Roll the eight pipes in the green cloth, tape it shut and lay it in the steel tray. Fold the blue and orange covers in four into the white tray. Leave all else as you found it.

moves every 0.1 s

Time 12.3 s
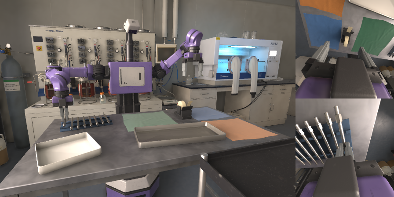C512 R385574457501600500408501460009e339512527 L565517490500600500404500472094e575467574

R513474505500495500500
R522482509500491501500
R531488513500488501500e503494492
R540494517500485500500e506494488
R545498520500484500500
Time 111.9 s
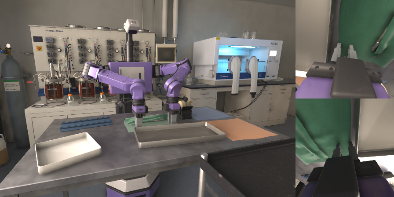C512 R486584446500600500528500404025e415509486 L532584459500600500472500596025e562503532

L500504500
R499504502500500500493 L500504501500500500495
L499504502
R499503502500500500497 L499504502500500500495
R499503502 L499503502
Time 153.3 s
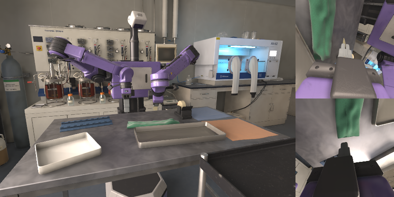C512 R469566466503599487519487403000e391481455 L508556462497567574496425567002e558487485

L480518492506501501500
L482518494506501501500
L486517496505501500500
L489517497504501500500
L492516498503501500500
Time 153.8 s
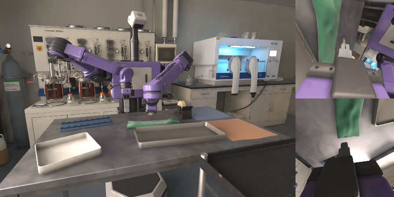C512 R469566466503599487519487403000e391481455 L502563460498560580498420560002e548496479

L495516499503500501500
L497513500503500500500
L498511501
L499506500501500500500
hold
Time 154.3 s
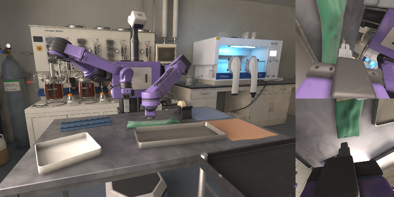C512 R469566466503599487519487403000e391481455 L500568460498558582498418558002e545501478

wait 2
L500500500
L500501500
L500503499
L500504498
L500505498
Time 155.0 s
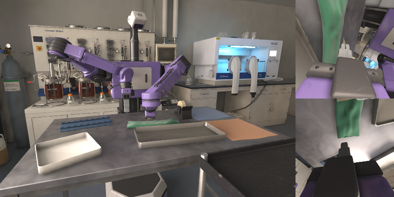C512 R469566466503599487519487403000e391481455 L500569460497558582498418558002e545502478

L500506498
L500506498
L500506498e501507500
L501506498
L501506499
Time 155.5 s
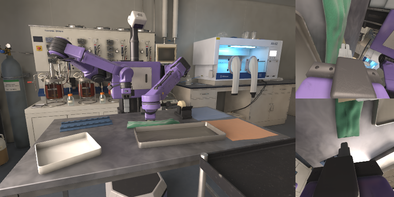C512 R469566466504599487519487403000e391481455 L500571459497558582498418558002e544505477

L501506499
L500506500
L500507500
L500507500
L500506500
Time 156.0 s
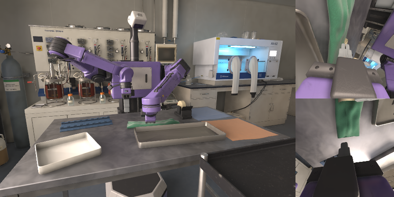C512 R469566466504599487519487403000e391481455 L501574458497558582498418558002e544507477

L500504500
L500503500
hold
hold
hold
L500499500
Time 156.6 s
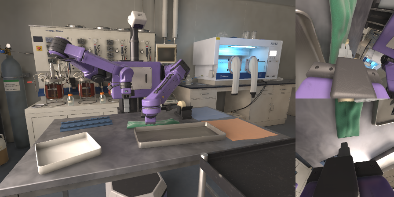C512 R469566466503599487519487403000e391481455 L500576458497558582498418558002e544507477

L500498500
L500496500499500500500
L500495500
L500494500
L500494500
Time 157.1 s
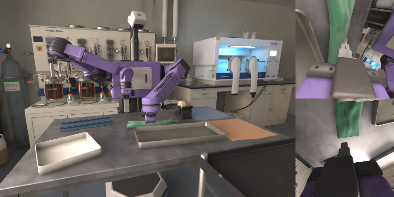C512 R469566466503599487519487403000e391481455 L500574458497559581498419559002e544506477

L500494500
L500494500
L500494501
L500494501
L500494501
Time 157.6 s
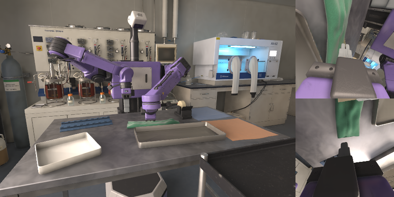C512 R469566466503599487519487403000e391481455 L500571458497559581498419558002e544504477

L500494501
L500494501
L500494501
L500495501
L500496501
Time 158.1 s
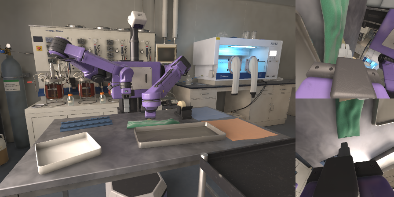C512 R469566466503599487519487403000e391481455 L500569459497559581498419559002e545502478

hold
hold
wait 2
L500500499
L500502499
L500503499
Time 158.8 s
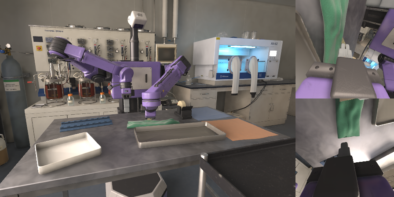C512 R469566466503599487519487403000e391481455 L500569459497559581498419558002e545502478

L500505499
L500505499
L500506499
L500506499
L500506498
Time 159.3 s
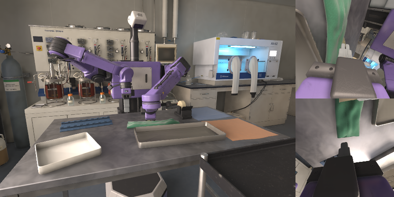C512 R469566466503599487519487403000e391481455 L500571458497558581498419558002e544504477

L500505498
L500505498
L501505498
L501505498
L501505498
